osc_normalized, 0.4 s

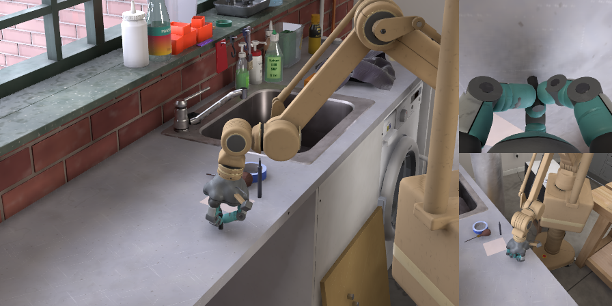R 247 601 929, 6 17 -98, 33 93 18, 5, tips 0 -11 107, 12 7 110, -13 7 111. Camera -1307 1035 1822, 88 -26 -41, -29 -96 -1

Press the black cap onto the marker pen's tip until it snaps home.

[0.080, -0.092, 0.298, 0.062, -0.077, 0.100, 1.00, 0.000, 0.000, 0.000, 0.000, 0.000, 0.000, 0.000, 0.000, 0.000]
